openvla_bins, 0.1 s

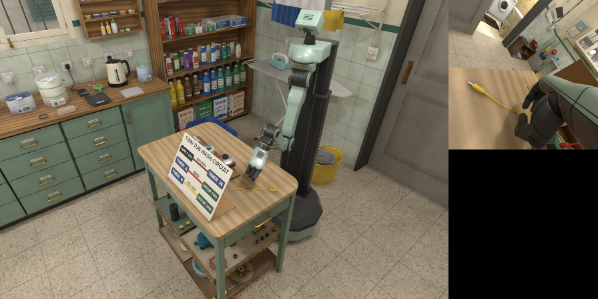R 159 151 1541, -25 77 59, -39 48 -79, 4, tips 22 40 128, 24 73 131, 8 53 89, -13 49 80. Base. Camera 1077, -1 -81 -58

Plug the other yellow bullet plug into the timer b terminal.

138 130 127 121 134 108 8 128 128 128 128 128 128 128 128 128 128 128 128 128 128 128
